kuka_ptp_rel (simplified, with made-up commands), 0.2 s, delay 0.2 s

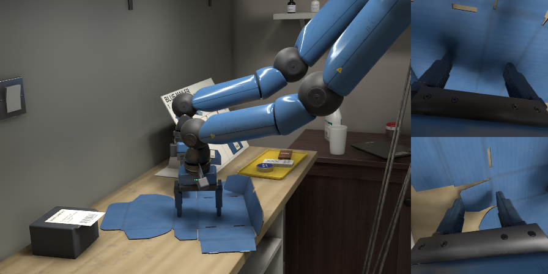R joints -5 36 41 8 -77 -3, 617 -143 40, 0 13 -99, -10 99 13, 58. L joints -18 30 47 11 -73 -71, 567 13 17, 1 -20 -98, 100 7 0, 92. Torso joints 816. Base. Camera 426 1293 541, 9 -97 -25, -100 -8 -3

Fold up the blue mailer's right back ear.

R: PTP_REL {A1 -1.18, A2 -1.66, A3 5.01, A4 1.17, A5 -2.28, A6 1.56}
R: GRIP(55.5)
L: PTP_REL {A1 -0.01, A2 0.11, A3 -0.22, A4 0.00, A5 0.09, A6 0.00}
L: GRIP(94.0)
